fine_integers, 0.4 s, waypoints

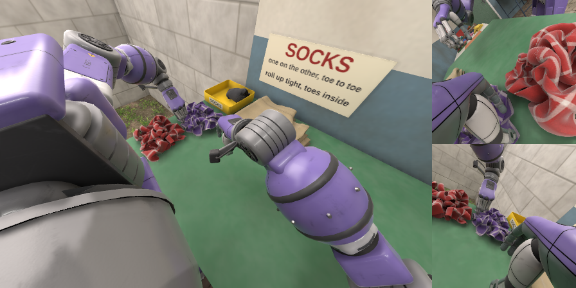R 327 286 943, 7 20 -98, 34 92 21, 51, tips 14 14 124, 21 80 125, 3 80 126, -13 80 122. L 301 587 842, 14 -5 -99, -4 100 -5, 18, tips 15 -24 125, 15 -69 125, 6 -44 74, -10 -40 67. Base. Head 55 50. Camera 139 63 1282, 37 53 -77, 82 -57 0
32718,28648,94272,5378,30423,3211,5128,1446,1393,12426,2143,8000,12533,349,8043,12559,-1274,8045,12188,30134,58690,84187,-722,29990,-741,1778,1482,-2365,12473,1518,-6934,12513,622,-4353,7442,-1010,-4031,6661,0,0,0,9605,8714

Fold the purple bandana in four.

32742,28653,94260,5379,30426,3210,5153,1455,1444,12425,2137,7940,12536,352,8056,12559,-1271,8063,12189,30114,58586,83165,-737,29998,-966,1594,1488,-2572,12467,1501,-6910,12535,586,-4356,7463,-999,-4033,6682,-6,-10,0,9600,8715
